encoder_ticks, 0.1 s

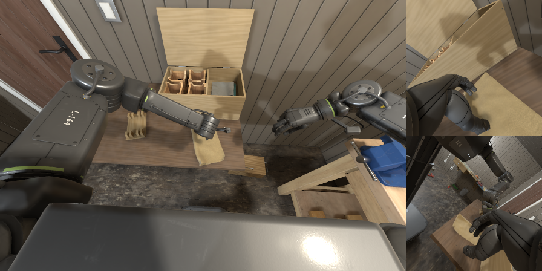R joints 64 79 -70 109 -50 68 100, 404 -261 212, 5 21 -98, -12 97 20, 26, tips 13 20 105, 20 58 106, 5 58 105, -8 34 55, -18 33 50. L joints 91 14 -120 107 44 -75 119, 481 8 83, 0 0 -100, -99 -17 0, 59, tips 13 -3 104, 20 -75 105, 6 -75 105, -8 -33 55, -18 -32 50. Torso joints 757. Base. Head 3 57. Camera 123 2 613, 54 3 -84, 5 -100 0
2776,2949,1253,3290,1484,2820,3184,26,13,20,105,20,58,106,5,58,105,-8,34,55,-18,33,50,3080,2207,678,3262,2550,1196,3404,59,13,-3,104,20,-75,105,6,-75,105,-8,-33,55,-18,-32,50,757,0,0,2048,2081,2701

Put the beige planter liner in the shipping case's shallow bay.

2780,2949,1255,3291,1484,2822,3188,26,13,20,105,20,58,106,5,58,105,-8,35,55,-17,33,49,3053,2178,657,3225,2547,1188,3457,60,13,-3,104,20,-74,105,6,-74,105,-8,-33,55,-17,-32,49,754,0,0,2048,2081,2701
